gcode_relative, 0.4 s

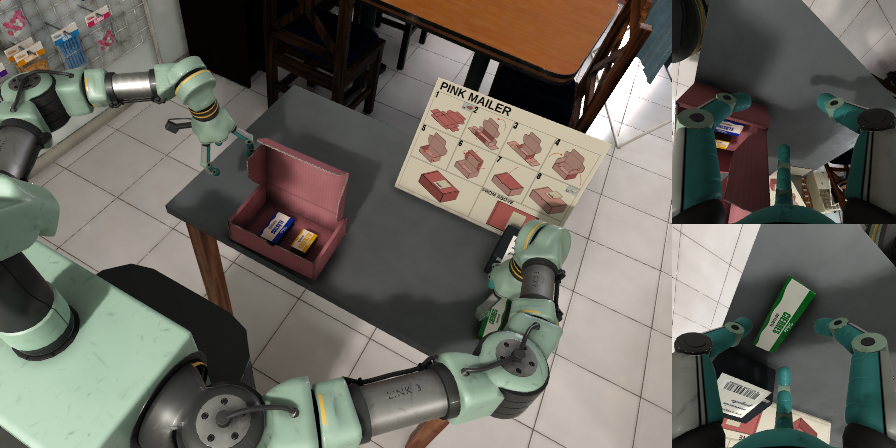R 585 -487 868, 5 0 -100, -4 100 -1, 78, tips 0 -48 147, 41 23 146, -40 23 146. L 583 212 938, 21 -8 -97, 46 89 3, 83, tips 0 50 146, 43 -25 146, -43 -25 146. Base. Camera -30 -354 1753, 56 24 -80, 48 -87 7

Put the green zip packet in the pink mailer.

T1 G91 G1 X-0.3 Y0.7 Z-33.8 A0.1 B0.1 C-0.4 S78.5
T1 M100 (thumb) 0.0 0.8 0.0
T1 M100 (index) 1.6 1.2 0.0
T1 M100 (middle) -1.7 1.6 0.1
T2 G91 G1 X0.0 Y0.0 Z0.0 A0.0 B0.0 C0.0 S83.9
